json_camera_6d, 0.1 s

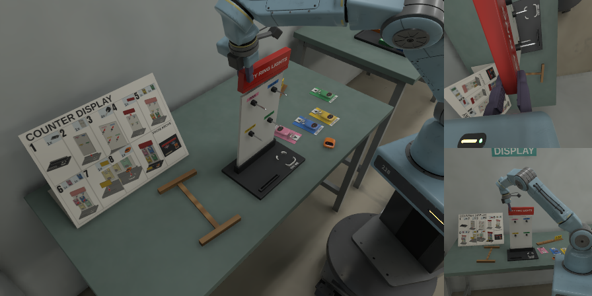R 66 -181 861, 16 57 81, 71 50 -49, 20. Base. Camera 850, 0 -71 -70
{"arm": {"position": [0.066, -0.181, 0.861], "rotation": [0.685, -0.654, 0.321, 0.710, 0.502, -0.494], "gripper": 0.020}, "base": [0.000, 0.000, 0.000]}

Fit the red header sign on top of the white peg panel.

{"arm": {"position": [0.067, -0.179, 0.865], "rotation": [0.687, -0.647, 0.331, 0.710, 0.502, -0.494], "gripper": 0.000}, "base": [0.000, 0.000, 0.000]}
